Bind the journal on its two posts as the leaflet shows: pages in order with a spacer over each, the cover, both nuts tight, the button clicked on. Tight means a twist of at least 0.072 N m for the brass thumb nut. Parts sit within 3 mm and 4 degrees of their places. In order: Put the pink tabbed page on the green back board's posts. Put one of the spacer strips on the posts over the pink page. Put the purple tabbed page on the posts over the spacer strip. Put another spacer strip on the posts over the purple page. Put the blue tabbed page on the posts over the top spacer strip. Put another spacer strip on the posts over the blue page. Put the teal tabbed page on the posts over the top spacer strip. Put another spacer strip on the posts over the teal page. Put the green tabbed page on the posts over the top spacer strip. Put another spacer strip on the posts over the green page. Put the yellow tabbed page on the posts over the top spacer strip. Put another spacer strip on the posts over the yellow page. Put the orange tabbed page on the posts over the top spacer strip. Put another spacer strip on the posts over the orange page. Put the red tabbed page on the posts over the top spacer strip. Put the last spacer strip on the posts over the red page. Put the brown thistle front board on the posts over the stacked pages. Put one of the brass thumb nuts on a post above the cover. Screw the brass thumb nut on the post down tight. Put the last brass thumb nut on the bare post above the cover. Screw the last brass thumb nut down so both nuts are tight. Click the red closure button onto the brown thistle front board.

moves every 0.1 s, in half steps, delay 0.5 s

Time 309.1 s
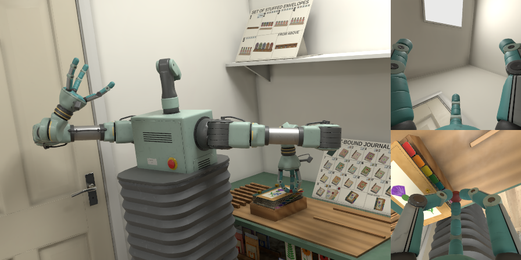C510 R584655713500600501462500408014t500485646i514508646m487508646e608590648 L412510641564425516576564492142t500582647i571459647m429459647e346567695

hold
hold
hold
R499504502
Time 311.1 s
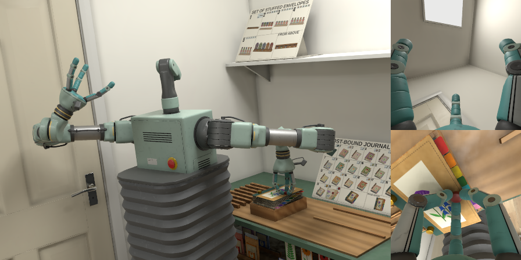C510 R581663726500600500460500408014t500485646i514508646m487508646e606595662 L412510641564425516576564492142t500582647i571459647m429459647e346567695

R497494501
R497492501
R497492501
R497492501
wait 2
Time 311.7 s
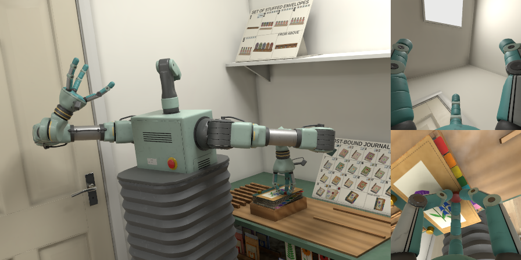C510 R581663726500600500460500408014t500485646i514508646m487507646e606595662 L412510641564425516576564492142t500582647i571459647m429459647e346567695

hold
hold
R498498499
R498502499t500506497i492496496m508495495
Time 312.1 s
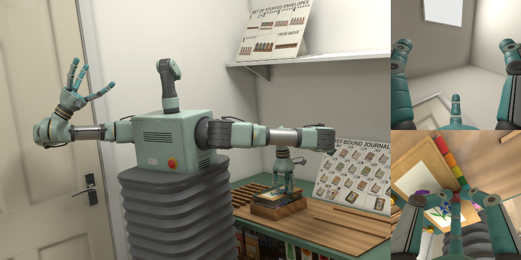C510 R581662727499600500460500408014t500485646i514508646m487507646e607595662 L412510641564425516576564492142t500582647i571459647m429459647e346567695

Rt500502499i497498499m503498499
Rt500499500i501500500m499500500
Rt500498500i502501500m498501500
Rt500497500i502502500m497502500
Rt500496500i503502500m496502500
Rt500495500i504503500m494503500
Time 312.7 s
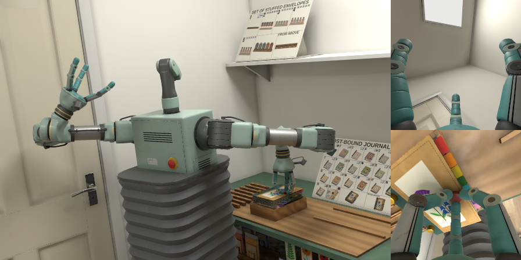C510 R581662727500600500460500408015t500485646i514508646m487507646e607595662 L412510641564425516576564492142t500582647i571459647m429459647e346567695

Rt500496500
Rm497502500
hold
Rt500499500
hold
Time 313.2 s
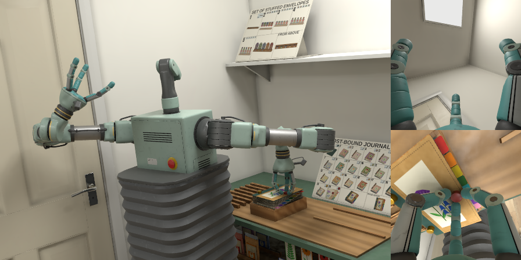C510 R581662727500600500460500408022t500481646i517509647m484509647e606595662 L412510641564425516576564492142t500582647i571459647m429459647e346567695

R500494500
R500478500
R500454500t500495500i504502500m496502500
R499424497t500487500i511507500m489506500
R503404490t500480500i518511500m482510500
R511410474t500475500i522513500m478513500
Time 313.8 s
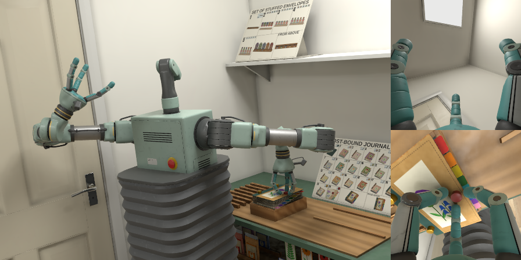C510 R581662727500600500460500408030t500477646i520512647m480512647e606595662 L412510641564425516576564492142t500582647i571459647m429459647e346567695

R521428455t500474500i524514500m476514500
R534438428t500475500i525514500m475514500
R544434408t500474500i524514500m476514500
R547432403t500481501i520511499m480512499
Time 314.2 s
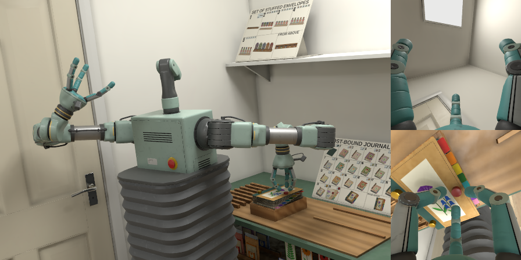C510 R581656727500600500460500408039t500471646i524514647m476514647e607592662 L412510641564425516576564492142t500582647i571459647m429459647e346567695

R541436411t500487500
R532450433t500494499
R520466456t500497499
R510482480
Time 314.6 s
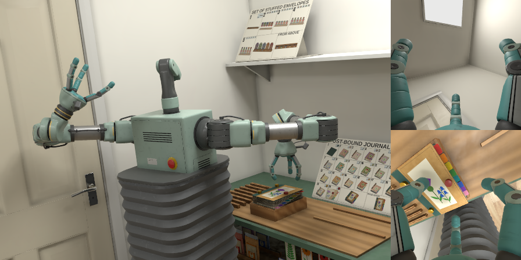C510 R583644722500600500460500408094t500444647i547527647m453527647e608583654 L412510642564425516576564492142t500582647i571459647m429459647e346567695

hold
R500496500
hold
hold
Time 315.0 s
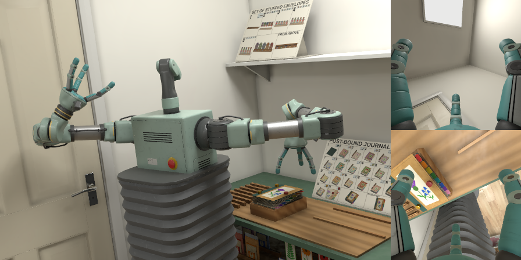C510 R592631704500600501460500408142t500420647i571541646m429541646e607577636 L412510641564425516576564492142t500582647i571459647m429459647e346567695

hold
hold
hold
hold
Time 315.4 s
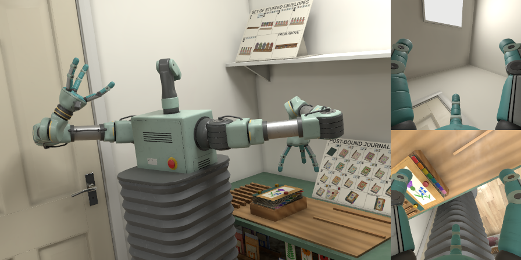C510 R593629701499600500460500408142t500418646i571541646m429541646e606576633 L412510641564425516576564492142t500582647i571459647m429459647e346567695

hold
hold
hold
hold
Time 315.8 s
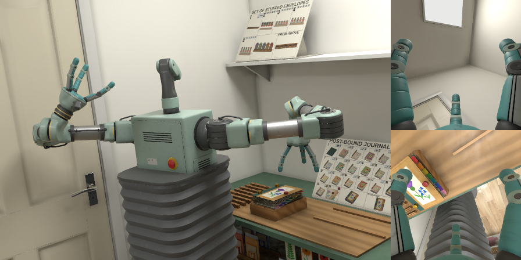C510 R593629701500600500460500408142t500418646i571541646m429541646e606576633 L412510641564425516576564492142t500582647i571459647m429459647e346567695

hold
hold
hold
hold
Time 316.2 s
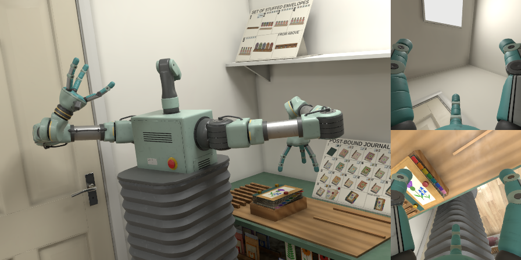C510 R593629701500600500460500408142t500418646i571541646m429541646e606576633 L412510641564425516576564492142t500582647i571459647m429459647e346567695

done
